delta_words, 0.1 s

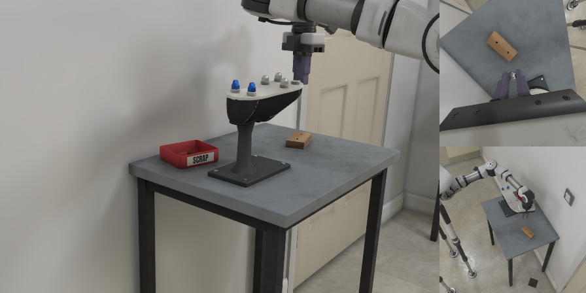R 218 206 1334, 0 100 -4, 57 -3 -82, 16. Base. Camera 392, 1 28 96, 100 -3 0

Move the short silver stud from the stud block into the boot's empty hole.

R left 5 up 41 near 30 tipaway 1 ccw 3 close 6
